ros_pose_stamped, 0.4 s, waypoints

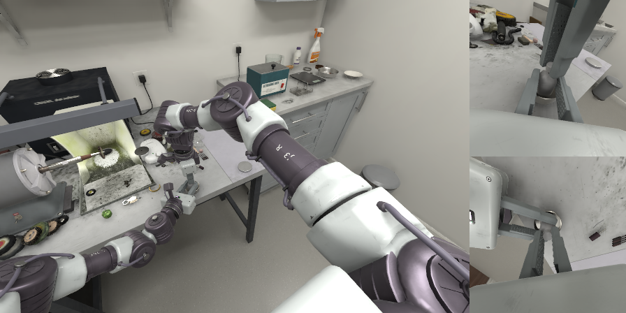R 635 -142 50, 0 0 -100, 99 -14 0, 15. L 640 -147 32, 69 -69 -19, -71 -71 0, 28. Camera 129 -43 621, 64 -38 -67, -51 -86 0
right_pose: {position: {x: 0.6347, y: -0.1417, z: 0.0497}, orientation: {x: -0.754, y: -0.657, z: 0.001, w: 0.002}}
right_gripper: {position: 0.0154}
left_pose: {position: {x: 0.6405, y: -0.1470, z: 0.0320}, orientation: {x: 0.715, y: -0.295, z: 0.586, w: 0.243}}
left_gripper: {position: 0.0285}

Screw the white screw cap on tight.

right_pose: {position: {x: 0.6347, y: -0.1416, z: 0.0488}, orientation: {x: -0.958, y: -0.288, z: 0.000, w: -0.002}}
right_gripper: {position: 0.0000}
left_pose: {position: {x: 0.6406, y: -0.1472, z: 0.0323}, orientation: {x: 0.714, y: -0.294, z: 0.587, w: 0.244}}
left_gripper: {position: 0.0178}
